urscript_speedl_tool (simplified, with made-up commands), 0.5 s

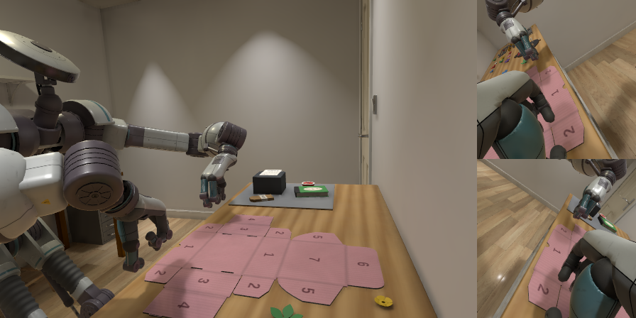R -202 291 586, 4 99 10, 33 -11 94, 27, tips 23 23 136, 25 87 135, 8 55 93. L -94 291 907, -4 99 -9, 32 10 94, 24, tips 24 -26 134, 25 -88 135, 9 -54 93. Base. Camera 351, -1 16 99, 100 6 0

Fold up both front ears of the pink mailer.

right: speedl(in_tool([0.001, 0.005, 0.033, 0.00, 0.00, 0.00]), a=5)
right: rq_move(202)
right: set_thumb([0.002, 0.001, 0.001])
right: set_index([0.001, 0.001, 0.000])
right: set_middle([-0.001, -0.001, 0.001])
left: speedl(in_tool([0.001, -0.004, 0.029, 0.00, 0.00, 0.00]), a=5)
left: rq_move(215)
left: set_thumb([0.001, -0.005, -0.001])
left: set_index([0.001, 0.006, -0.001])
left: set_middle([0.000, 0.000, -0.002])
set_base([0.000, 0.000, 0.000])
